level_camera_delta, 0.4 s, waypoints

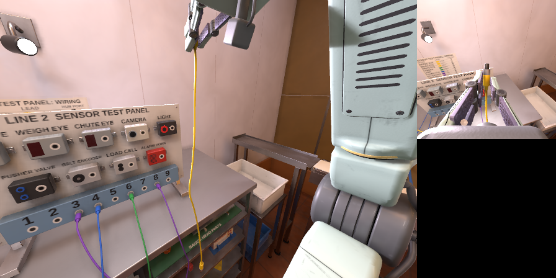R -22 -96 315, -44 25 86, 90 10 42, 13. Base. Head -22 19. Camera 1355, 0 33 94, 100 0 0

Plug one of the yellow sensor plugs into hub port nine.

R489640505447478479487 B500500500
